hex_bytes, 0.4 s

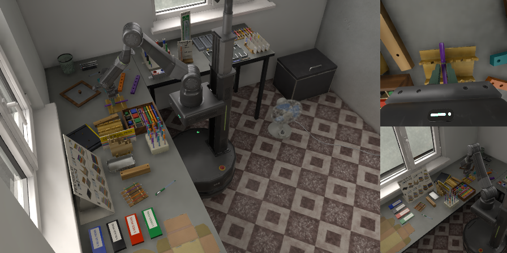R -528 1477 1637, 0 100 0, -37 0 93, 15. Base. Camera 1514, -1 72 69, 100 2 0

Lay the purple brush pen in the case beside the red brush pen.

8037FE80B8047F9800EDC800800800
